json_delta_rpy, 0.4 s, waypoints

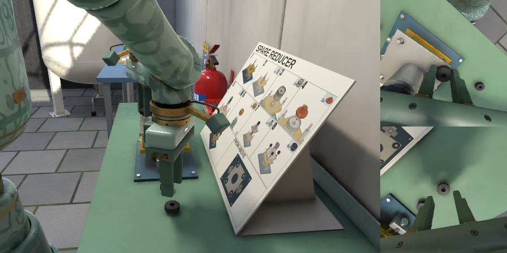R 452 -194 923, 0 -1 -100, -41 -91 1, 35. L 405 54 976, -1 0 -100, -41 91 0, 25. Base. Camera 421 -661 1225, 12 92 -38, 99 -13 2

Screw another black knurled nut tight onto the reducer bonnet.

{"right": {"position": {"x": 0.6, "y": -0.2, "z": -7.0}, "rotation": {"roll": 0.1, "pitch": -0.2, "yaw": -0.5}}, "left": {"position": {"x": 0.8, "y": 0.7, "z": -1.5}, "rotation": {"roll": 0.4, "pitch": -0.3, "yaw": -51.2}, "grip": 0.00}, "base": {"forward": 0.0, "left": -0.1, "turn_left": 0.0}}
